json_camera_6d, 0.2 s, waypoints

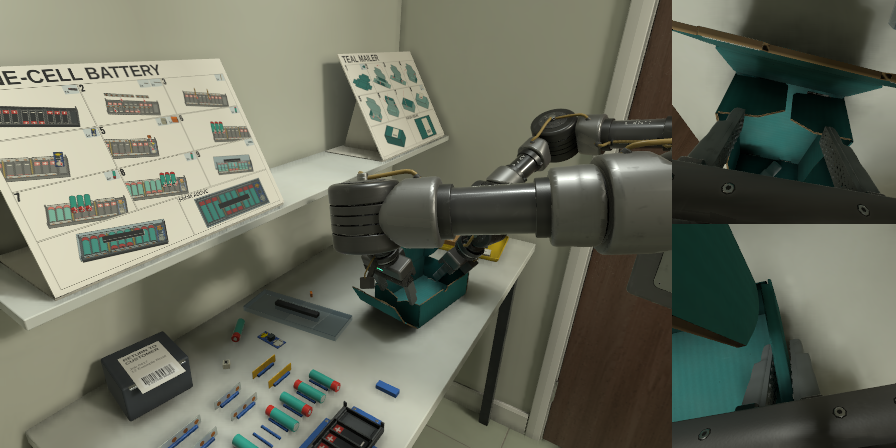R 285 137 1166, -35 59 73, 71 -33 62, 14. L 144 159 1001, 31 72 62, -70 -27 66, 76. Base. Camera 613, 0 -92 -39
{"right": {"position": [0.285, 0.137, 1.166], "rotation": [-0.605, -0.738, 0.300, 0.713, -0.334, 0.616], "gripper": 0.014}, "left": {"position": [0.144, 0.159, 1.001], "rotation": [-0.647, 0.640, -0.414, -0.696, -0.274, 0.664], "gripper": 0.076}, "base": [0.000, 0.000, 0.000]}

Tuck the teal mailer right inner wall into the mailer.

{"right": {"position": [0.282, 0.139, 1.171], "rotation": [-0.606, -0.736, 0.302, 0.714, -0.335, 0.615], "gripper": 0.014}, "left": {"position": [0.144, 0.178, 1.008], "rotation": [-0.657, 0.623, -0.424, -0.694, -0.280, 0.664], "gripper": 0.077}, "base": [0.000, 0.000, 0.000]}
